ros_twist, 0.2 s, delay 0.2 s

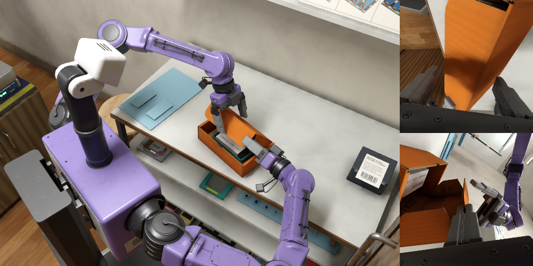R 484 -124 161, -3 100 0, -66 -2 75, 2. L 499 -33 167, 1 -37 -93, 100 3 -1, 94. Base. Camera -122 -623 1131, 40 49 -77, 77 -63 0

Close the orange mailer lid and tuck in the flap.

right_twist: {linear: {x: 0.000, y: 0.000, z: 0.000}, angular: {x: 0.00, y: 0.00, z: 0.00}}
right_gripper: {position: 0.003}
left_twist: {linear: {x: 0.002, y: 0.000, z: -0.002}, angular: {x: 0.00, y: 0.00, z: 0.00}}
left_gripper: {position: 0.094}
cmd_vel: {linear: {x: 0.000, y: 0.000}, angular: {z: 0.00}}
